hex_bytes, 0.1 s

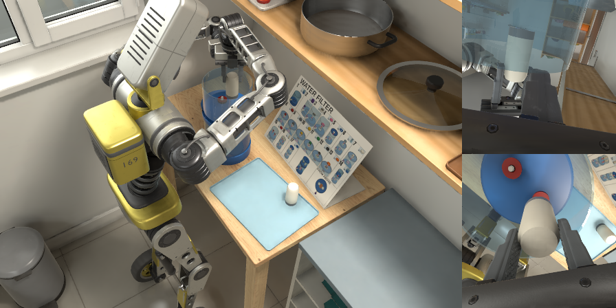R 2 1001 1214, 0 100 -1, 100 0 2, 43. L 1 1033 1330, 30 15 -94, 95 -1 30, 0. Base. Camera 2134, 0 75 66, 100 0 0

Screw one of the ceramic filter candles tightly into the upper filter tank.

80780084A7FF80B7DFB34800800800800800800FFF800800800
